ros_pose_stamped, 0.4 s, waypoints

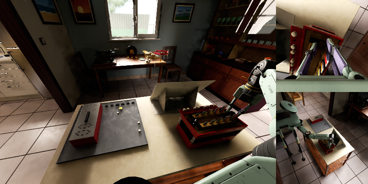R 524 -585 185, 0 0 -100, -93 -36 0, 29. Base. Camera 243 -11 571, 81 -11 -58, -13 -99 0
pose: {position: {x: 0.5244, y: -0.5851, z: 0.1852}, orientation: {x: -0.826, y: 0.564, z: 0.001, w: 0.001}}
gripper: {position: 0.0286}
base: {forward: 0.0000, left: 0.0000, turn_left: 0.000}

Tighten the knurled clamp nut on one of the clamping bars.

pose: {position: {x: 0.5242, y: -0.5851, z: 0.1802}, orientation: {x: -0.879, y: 0.477, z: 0.000, w: 0.002}}
base: {forward: 0.0001, left: 0.0000, turn_left: 0.000}
